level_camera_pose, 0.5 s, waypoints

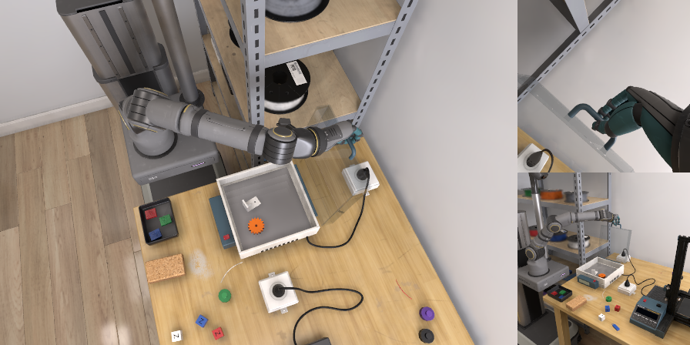R 210 736 423, 49 85 18, 81 -53 27, 1, tips 13 30 105, 18 44 106, 3 45 105. Camera 1821, -1 91 41, 100 1 0
R553684356549585518581447527001t500500500i500500500m500500500

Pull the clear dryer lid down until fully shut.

R539681351549585518581447527000t501512496i499493497m500498499
